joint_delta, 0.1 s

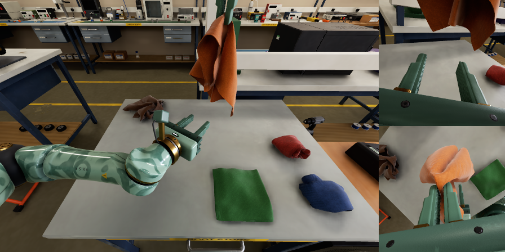R joints 145 8 -98 54 161 -129 123, 572 -72 1231, 23 -1 -97, -48 -87 -11, 7. L joints 81 32 -90 130 8 -76 104, 517 -26 984, 82 -56 -11, -57 -82 -1, 45. Torso joints 230. Base. Head 0 43. Camera 197 0 1268, 73 0 -68, 0 -100 0

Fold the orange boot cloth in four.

R506490500475509486496497 L488460500491467463518500 B500500500
